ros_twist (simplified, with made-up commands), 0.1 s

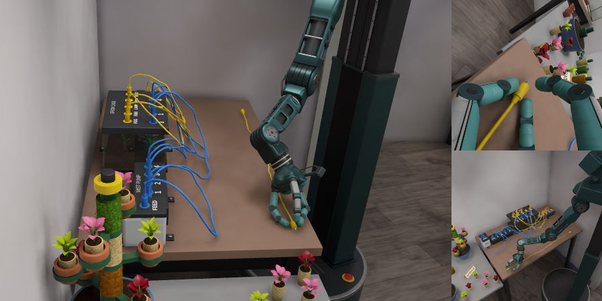R 432 408 801, 30 79 -53, 90 -6 43, 26, tips 0 -21 152, 19 11 153, -18 11 152. Base. Camera 1144 1231 1529, -45 -77 -45, -88 47 8

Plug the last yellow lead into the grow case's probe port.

twist: {linear: {x: 0.000, y: 0.000, z: 0.000}, angular: {x: 0.00, y: 0.00, z: 0.00}}
gripper: {position: 0.019}
thumb: {thumb_x: 0.000, thumb_y: 0.020, thumb_z: 0.000}
index: {index_x: -0.020, index_y: -0.010, index_z: 0.000}
middle: {middle_x: 0.020, middle_y: -0.010, middle_z: 0.000}
cmd_vel: {linear: {x: 0.000, y: 0.000}, angular: {z: 0.00}}
